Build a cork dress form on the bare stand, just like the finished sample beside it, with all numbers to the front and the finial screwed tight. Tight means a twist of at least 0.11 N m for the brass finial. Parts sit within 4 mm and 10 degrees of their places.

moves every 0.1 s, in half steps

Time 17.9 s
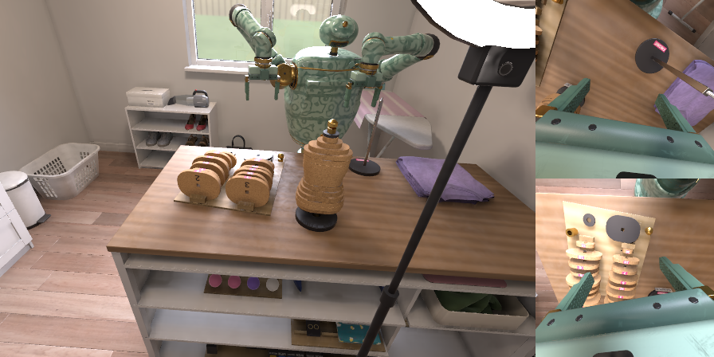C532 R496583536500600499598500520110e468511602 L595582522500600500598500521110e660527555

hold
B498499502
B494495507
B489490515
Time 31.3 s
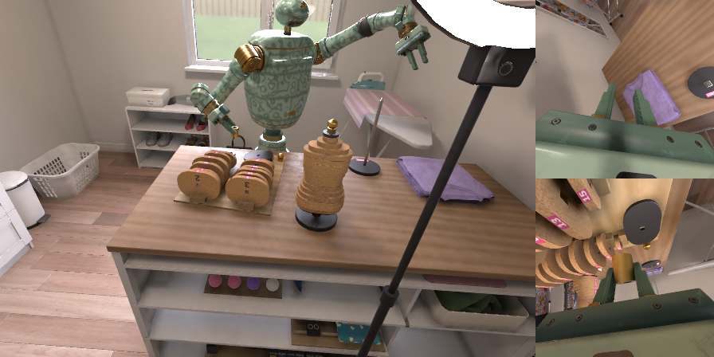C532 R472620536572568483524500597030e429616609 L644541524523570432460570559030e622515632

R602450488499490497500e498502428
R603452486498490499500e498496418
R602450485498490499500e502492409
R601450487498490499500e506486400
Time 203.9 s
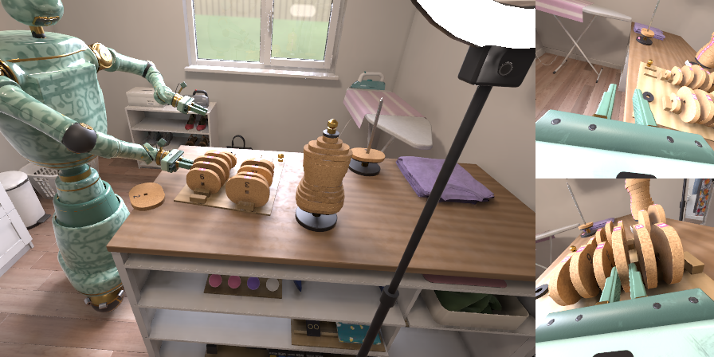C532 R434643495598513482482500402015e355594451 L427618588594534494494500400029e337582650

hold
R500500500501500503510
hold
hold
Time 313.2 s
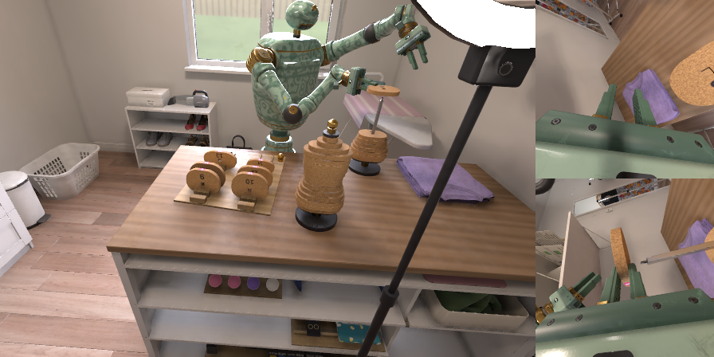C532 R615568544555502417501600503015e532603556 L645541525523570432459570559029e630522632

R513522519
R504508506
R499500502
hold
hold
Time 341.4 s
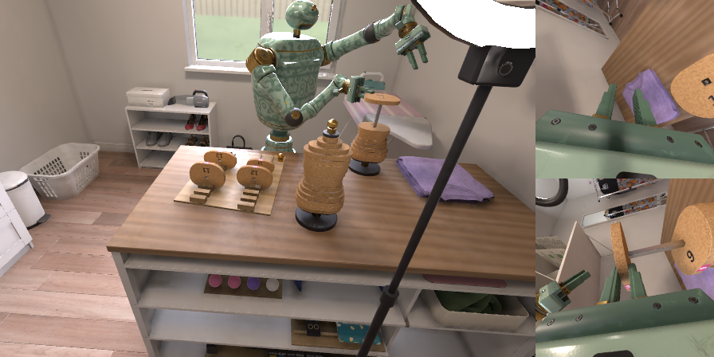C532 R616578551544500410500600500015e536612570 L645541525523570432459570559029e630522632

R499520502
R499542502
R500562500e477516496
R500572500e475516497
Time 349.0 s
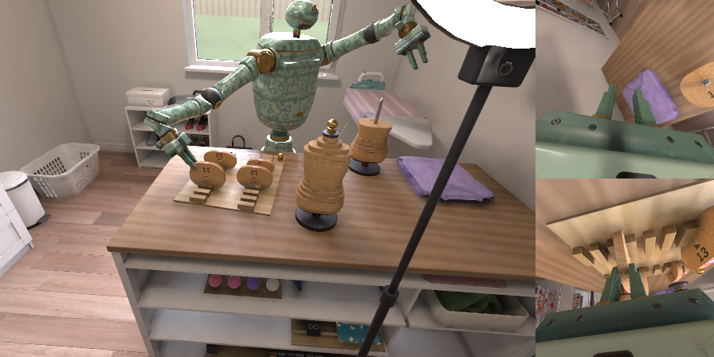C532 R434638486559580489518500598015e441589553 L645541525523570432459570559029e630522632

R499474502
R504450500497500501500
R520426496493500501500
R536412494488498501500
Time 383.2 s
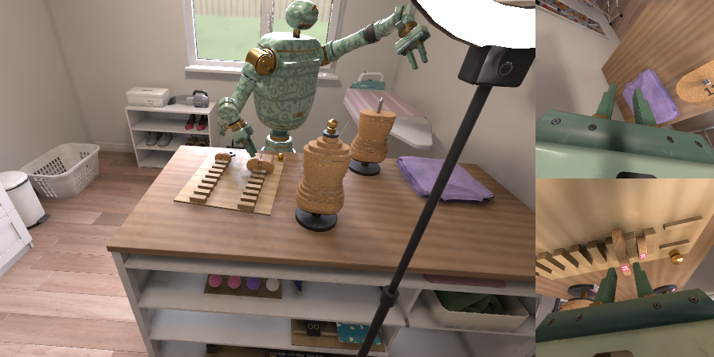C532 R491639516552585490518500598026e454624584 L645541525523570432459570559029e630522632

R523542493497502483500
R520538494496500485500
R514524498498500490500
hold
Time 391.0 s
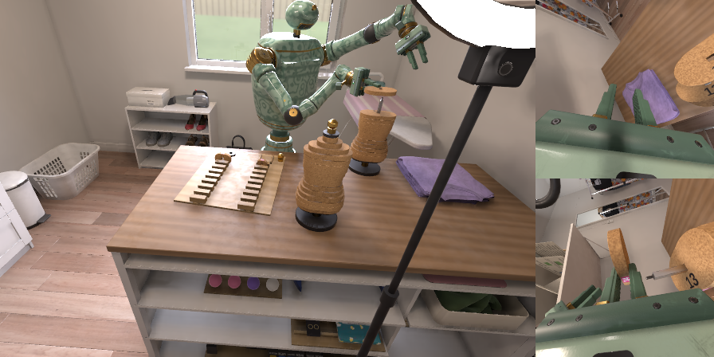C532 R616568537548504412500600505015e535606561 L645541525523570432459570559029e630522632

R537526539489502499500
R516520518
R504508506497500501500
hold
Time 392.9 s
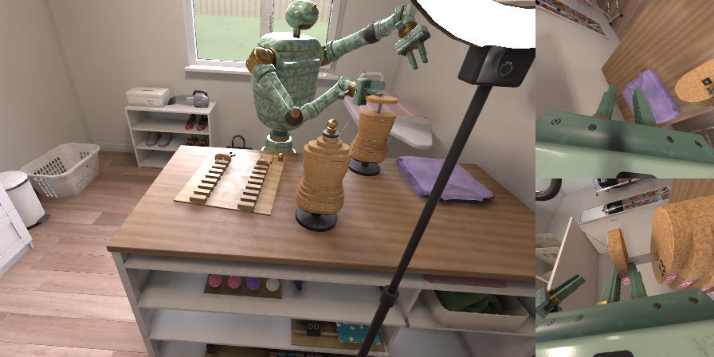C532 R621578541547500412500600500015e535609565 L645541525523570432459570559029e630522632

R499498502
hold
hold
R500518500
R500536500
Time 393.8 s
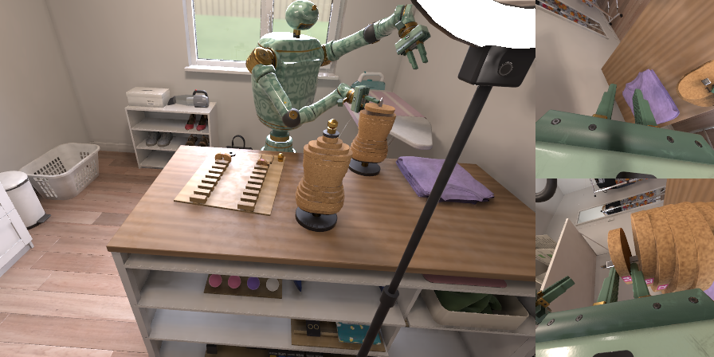C532 R621586542547500412500600500020e532611565 L645541525523570432459570559029e630522632

hold
R500502500500500500500
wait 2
R493502516500494500500
R482500534500490500500
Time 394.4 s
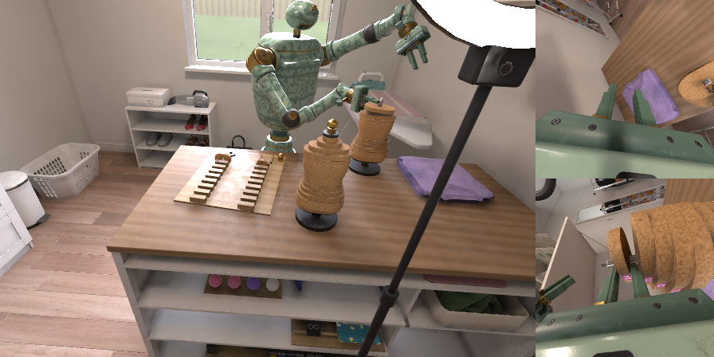C532 R621586543549500413500600500020e532611565 L645542525523570432459570559029e630522632

R473484545503492499500
R466468541507496499500
R448478518517500497500
R430508490529502498500e462532516
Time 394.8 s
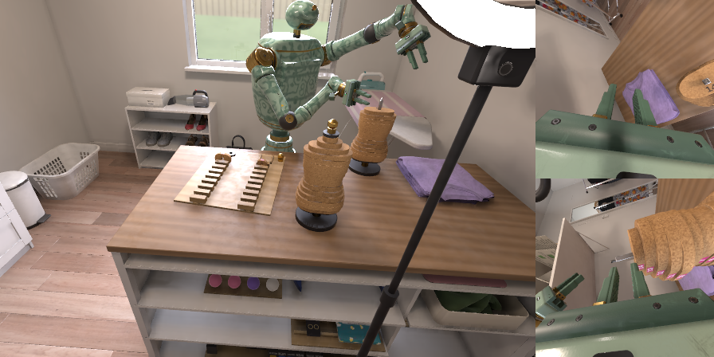C532 R612584549552508415501600510021e529616568 L645541525523570432459570559029e630522632

R420528472537502497500e448536513
R421538466537502495503e444536516
R422542464537504495500e444536521
R422542464537504497500e447532524
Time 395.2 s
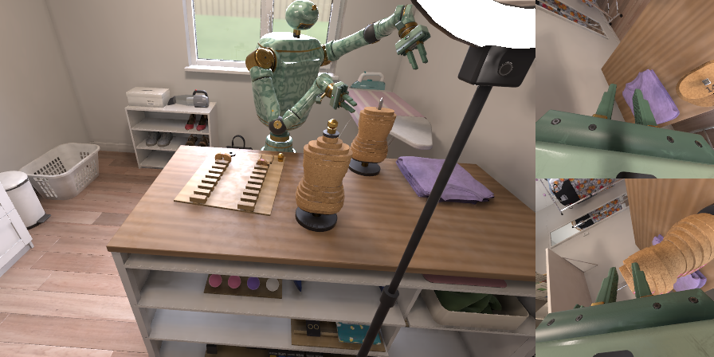C532 R595592542551529419504593536024e517623571 L645541525523570432459570559029e630522632

R421542466538504498500e449530525
R420544468539504496500e452526529
R420542468537502495500
R417542469537502497503
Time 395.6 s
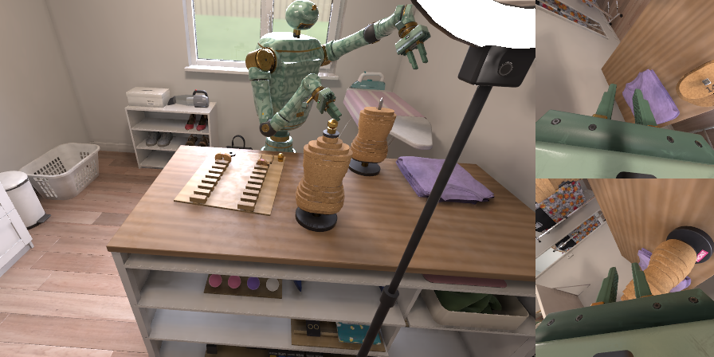C532 R578601534552550430507579561026e506629576 L645541525523570432459570559029e630522632

R412542471538504498500
R409542474538504498500
R405540476537504497500
R400540478536504499500
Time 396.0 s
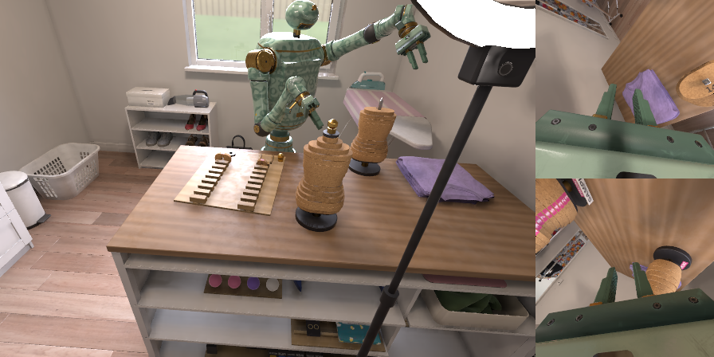C532 R558610529552566445510559580027e498633584 L645541525523570432459570559029e630522632

R397540479536502499500e468506512
R396538483534502498500e453502498
R394538487531504499500e414496487
R395536489529504500500e382486483
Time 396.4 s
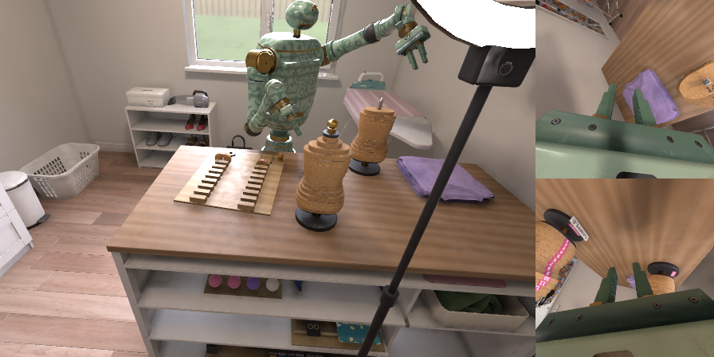C532 R536618525552576462512538592027e487633585 L645541525523570432459570559029e630522632

R391532492529502500500e382480494
R389528498527502499503e399478509
R394526502522502499500e414480520
R393526504520502500500e422478526
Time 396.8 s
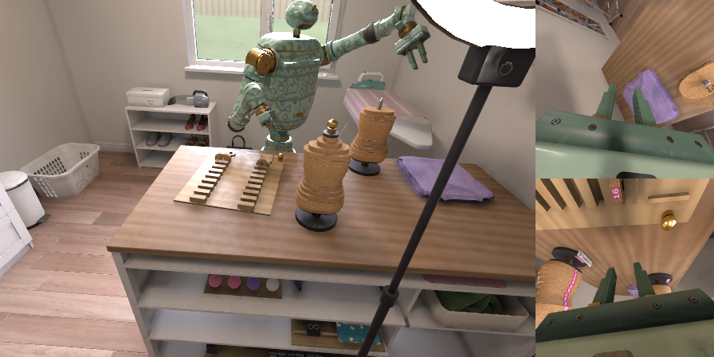C532 R513624525552582475514520597030e465629586 L645541525523570432459570559029e630522632

R390526505519502502500e429476529
R390524509517502501500e439476533
R390522514515502500500e446476537
R391518516513502501500e450476537
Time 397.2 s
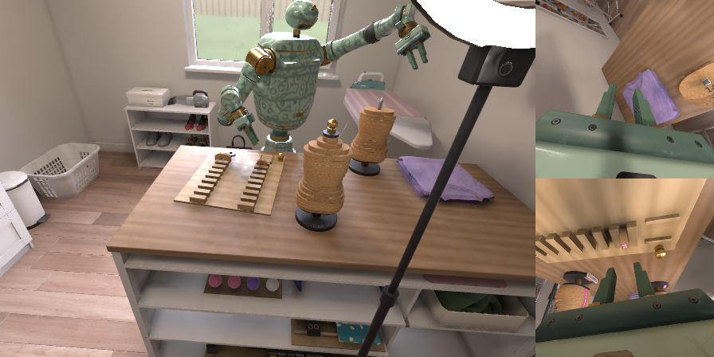C532 R489629526552584484516509598030e451624593 L645541525523570432459570559029e630522632

R391516518510502502500e452474537
R390516520507502503500e446466541
R389516522507502503500
R391516523507502503500
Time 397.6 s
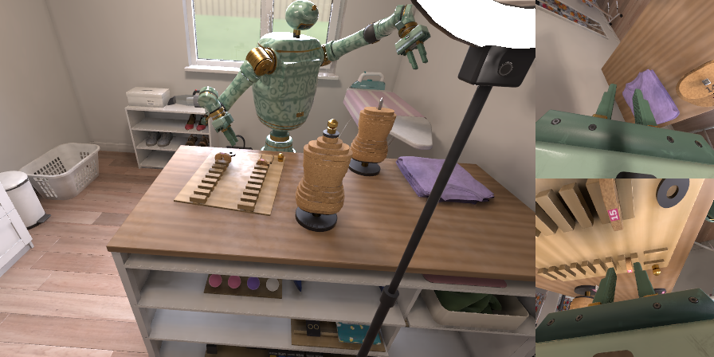C532 R465632531551585488517504598030e440617601 L645541525523570432459570559029e630522632

R395518522505502502500e464466532
R403524519505502502500
R430534514
R462540507504500502500
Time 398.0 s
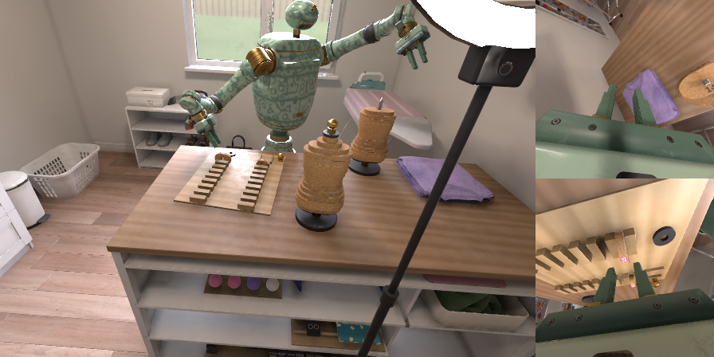C532 R447638534550586490518501598030e435612606 L645541525523570432459570559029e630522632

R488528503
R497512503
R499502502
hold
hold
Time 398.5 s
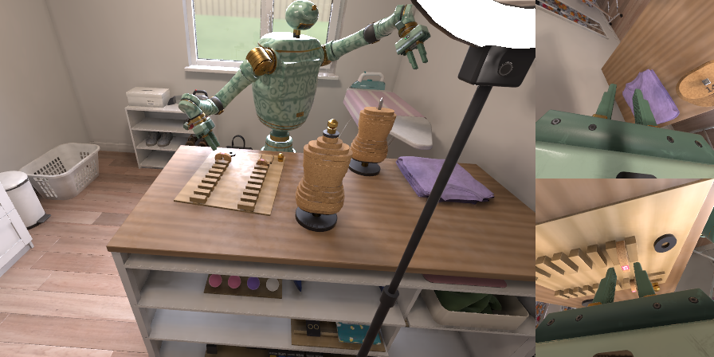C532 R446640534550586491518500598030e436614606 L645541525523570432459570559029e630522632

R503506499498500495500
R503514497497500488500
R508522497497500483500
R513528495496500480496
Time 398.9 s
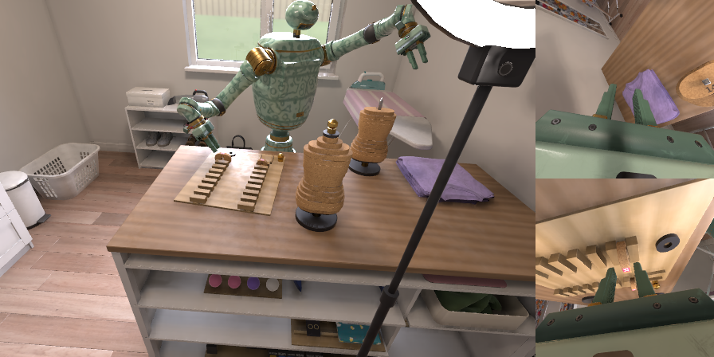C532 R447643534556582490518500598030e439616606 L645541525523570432459570559029e630522632

R519532493
R522532495e535528492
R516520499
R506506501500502500500
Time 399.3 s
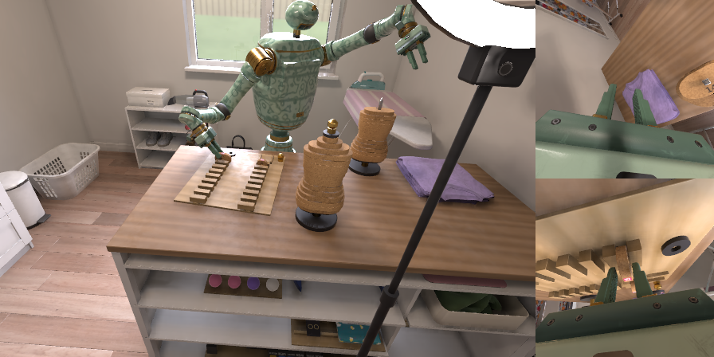C532 R452649533560579489518500598026e445621604 L645541525523570432459570559029e630522632

R500500500
hold
hold
R500498500500500500481
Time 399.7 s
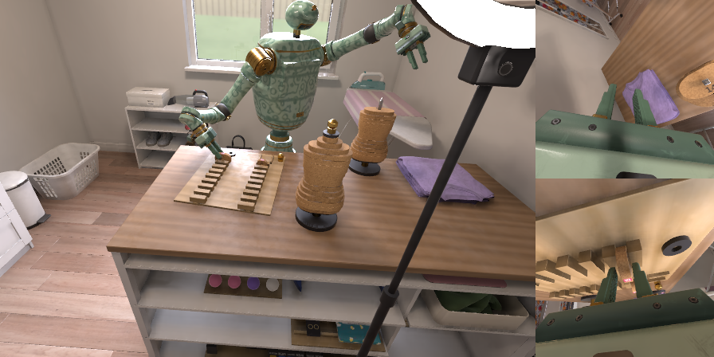C532 R452650533561579489519500598026e445621604 L645541525523570432459570559029e630522632

hold
hold
hold
R500496500
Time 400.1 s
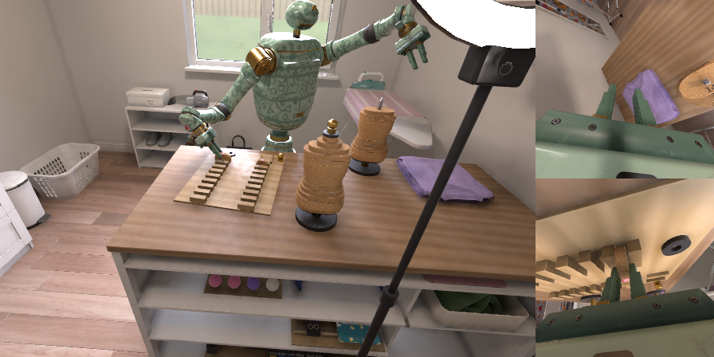C532 R452649533561579489519500598015e445621604 L645541525523570432459570559029e630522632

R500474500
R504452495
R522440471
R545438446496498498500e484484453
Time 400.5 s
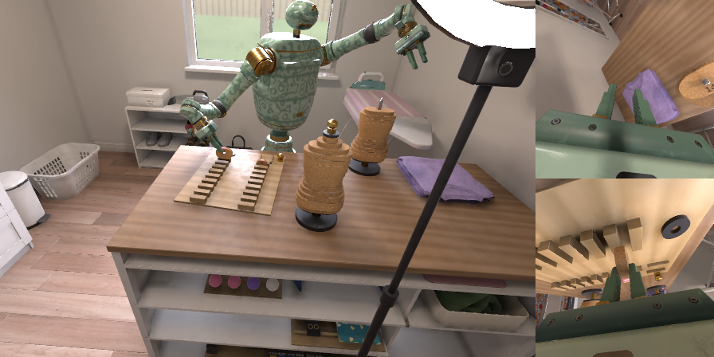C532 R455639528560579488518500598015e440617603 L645541525523570432459570558029e630522632

R566442438494498499500e499494445
R579444444489498499500e510502450
R588444457482496501500e519510458
R596444469478496499500e529518465
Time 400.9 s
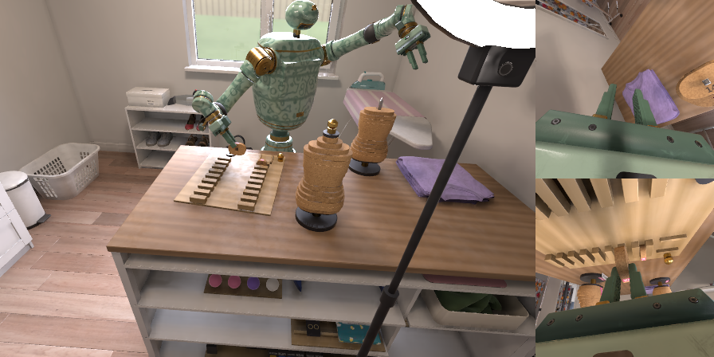C532 R472628517560578483516510598015e441617592 L645541525523570432459570559029e630522632

R601446480477494498500e537524471
R602450489476494500500e542524475
R604450493474494499500e547524475
R605450495472494498500e550524472
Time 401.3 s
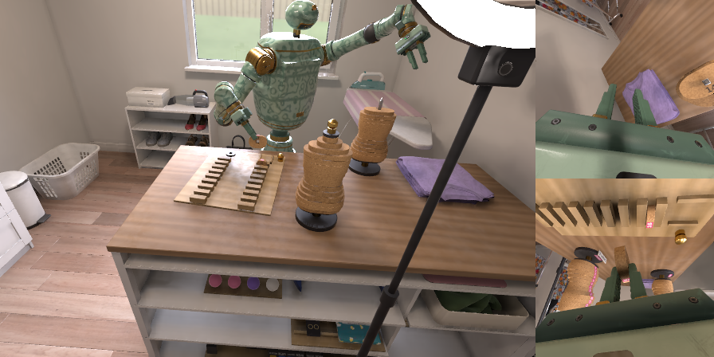C532 R494617515561574471512527595015e450621586 L645541525523570432459570559029e630522632

R605452497472494498500e553522467
R604450495474494499500e555518461
R604450495473492501500e559512457
R603450496473492501500e566510457
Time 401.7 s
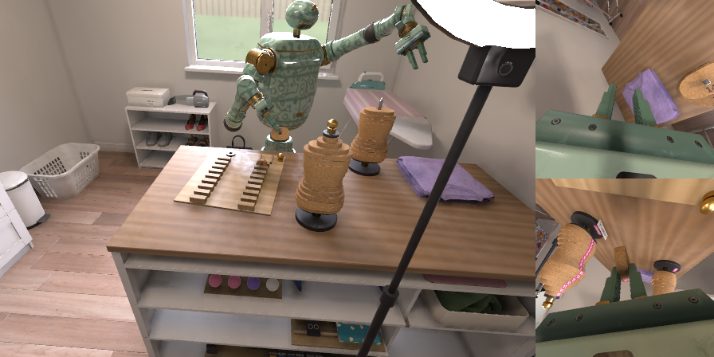C532 R517607514562567460507546589015e461625578 L645541525523570432459570559029e630522632

R603450496472494498500e570508457
R603448496472494498500e575506457
R603450496474494499500e583502459
R603450496474494499500e587498463
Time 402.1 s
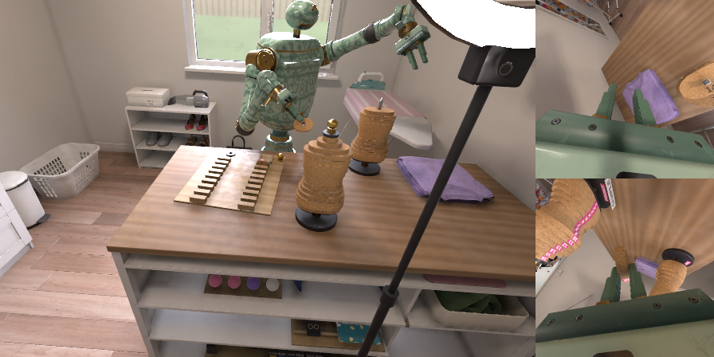C532 R539596513564559451503562578015e477626568 L645541525523570432459570559029e630522632

R605448497472492498500e591494469
R605448495471492500500e591490474
R605450495473494501500e587486478
R606450498473494501500e581482482
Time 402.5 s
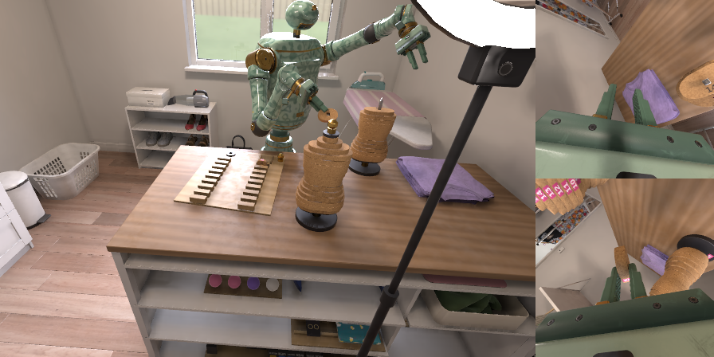C532 R562585512567548444499576565015e496623562 L645541525523570432459570559029e630522632

R604452504471496500500e572482487
R603454510471496500500e565482492
R605458520469498501500e559482496
R603462530467502500500e554482498
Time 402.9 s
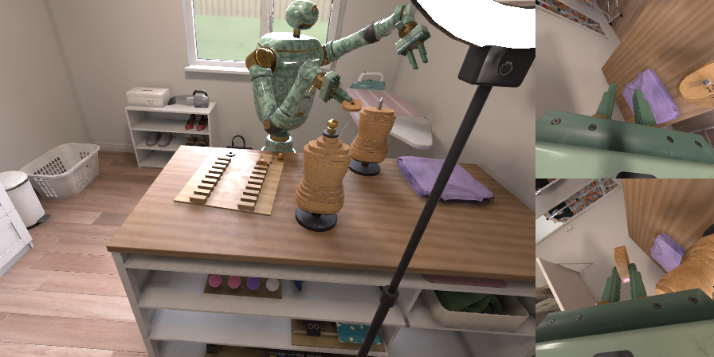C532 R584576515568536435498589546015e511619560 L645541525523570432459570559029e630522632

R601468539467506500500e551484504
R597472547467508500500
R593478556466510502500
R587484564466512502500
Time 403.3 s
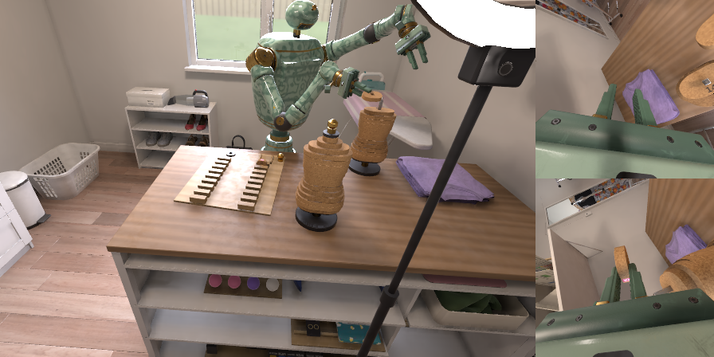C532 R605570526563519424499597523015e522615562 L645541525523570432459570559029e630522632

R580488570467514500500
R573492571469514501500
R557506559473512501500e537488521
R536518541482508501500e517496512
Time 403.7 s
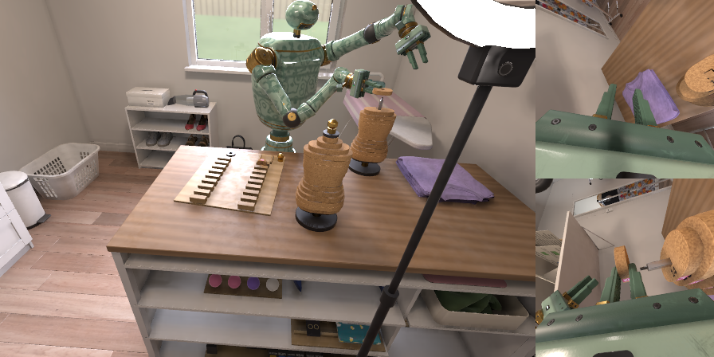C532 R619570539555502416500600502015e533612568 L645541525523570432459570559029e630522632

R518516519
R505506504498500499500
hold
R497500501
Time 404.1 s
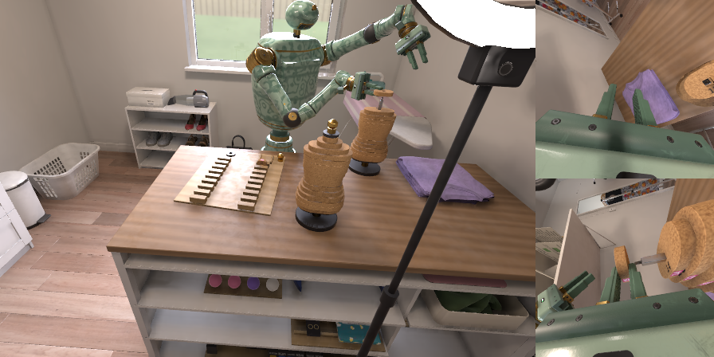C532 R620571541554500416500600500015e533612568 L645541525523570432459570559029e630522632

hold
hold
R501510498
R501522498
R501524498
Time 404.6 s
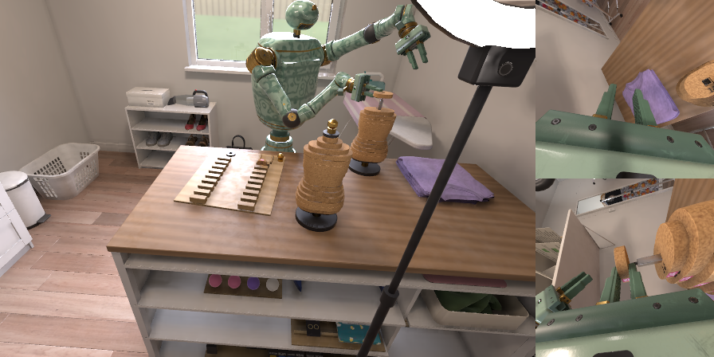C532 R620574540554500416500600500015e532613568 L645541525523570432459570559029e630522632

R502518501
R500516500
R499516502
R499510502
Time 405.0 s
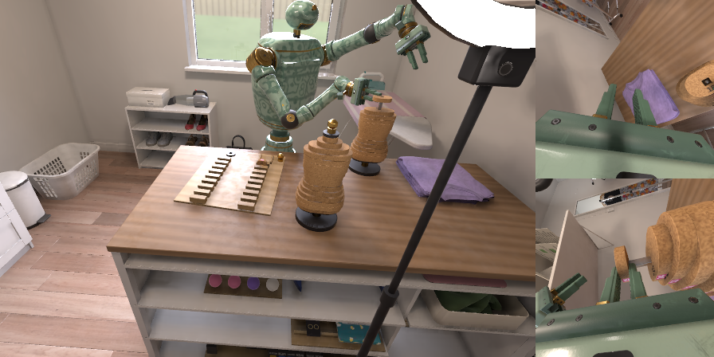C532 R620578540554500416501600500015e531615568 L645541525523570432459570559029e630522632

hold
hold
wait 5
R499508502
R499516502
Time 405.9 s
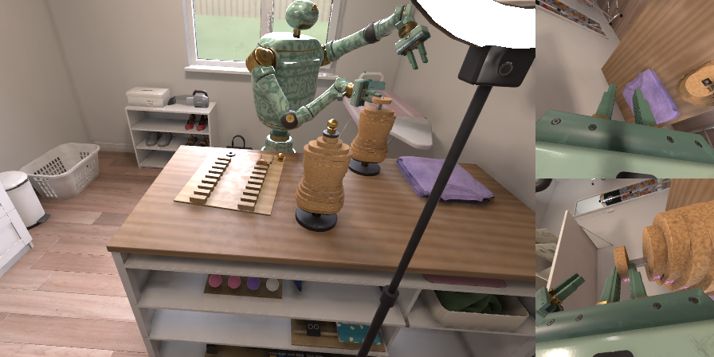C532 R620579540554500416500600500015e530615569 L645541525523570432459570559029e630522632

R499520502
R499520502500500500510
R499512502500500500506
R499506502
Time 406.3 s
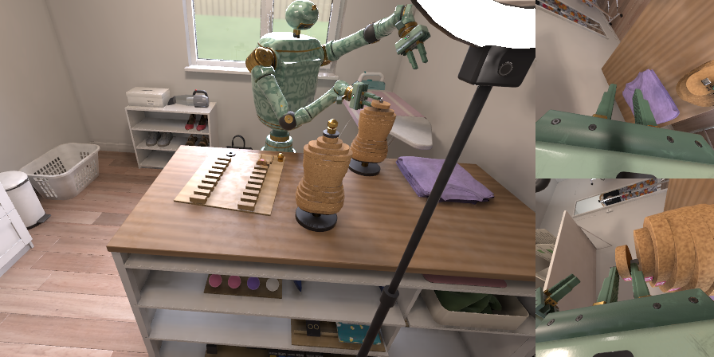C532 R620582540554499416500600500021e529616569 L645541525523570432459570559029e630522632

hold
hold
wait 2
R491502516
R477500531
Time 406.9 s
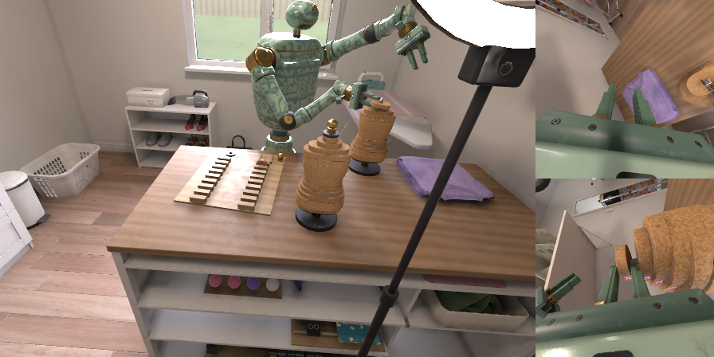C532 R619583542555500416500600500021e529617569 L645542525523570432459570559029e630522632

R465482537504500502500
R457466527507502499503e499508517
R439494499519502498500e477518512
R421534470529502498500
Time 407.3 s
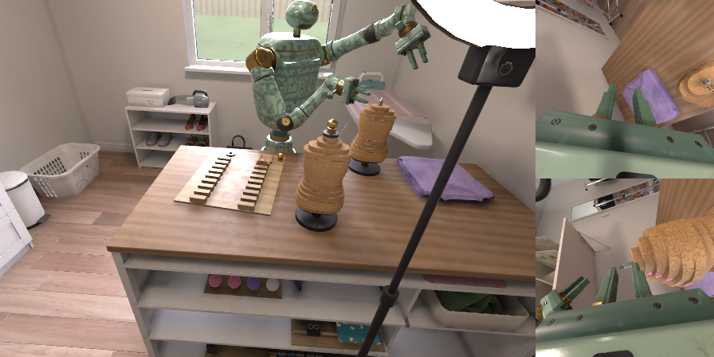C532 R608581545554508416501600510024e526620573 L645541525523570432459570559029e630522632

R411556455534502498500
R410562452535502496500
R413564456537502497500
R412562457536504499503e427524515
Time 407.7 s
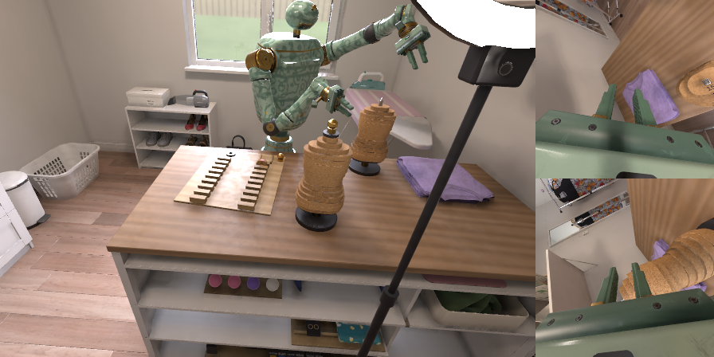C532 R590594535554529421503593536025e510628576 L645541525523570432459570559029e630522632

R409562458536504499500e427520515
R407560462536504499500e428518518
R406560466538504500500
R404558469538504500500
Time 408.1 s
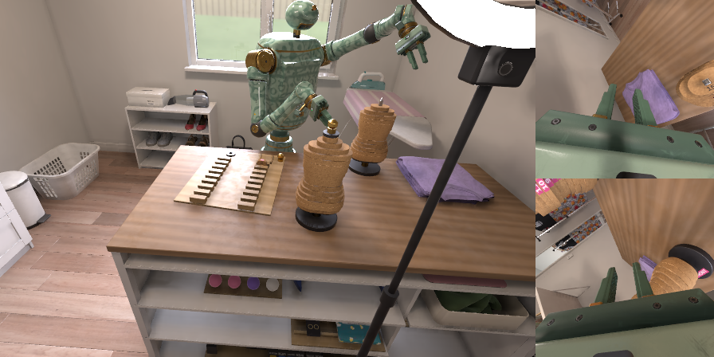C532 R570608527552549430505580559027e494632579 L645541525523570432459570559029e630522632

R402554475538506500500
R398552478539506502500
R398550482539506502500
R397548486539506502503
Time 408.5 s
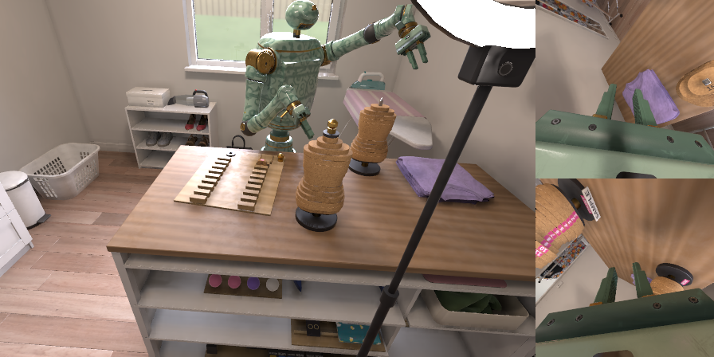C532 R548619522550567444507561579027e481632584 L645541525523570432459570559029e630522632

R394546491539506502500
R392544495538508504500
R393540499540508505500
R391536503540508505500
